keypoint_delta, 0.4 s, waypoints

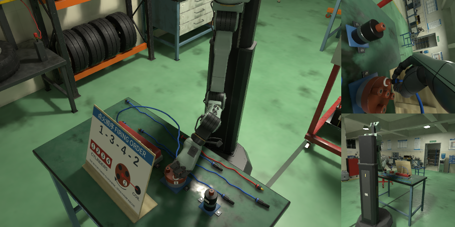R 13 1003 810, -54 83 14, -26 -1 -96, 0, tips 17 42 147, 34 68 149, 8 52 79, -13 50 71. Base. Camera 1920, -1 64 77, 100 1 0

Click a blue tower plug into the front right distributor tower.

R500516504501500501501500501t506526490i492477490m500502497r500501498 B500500500
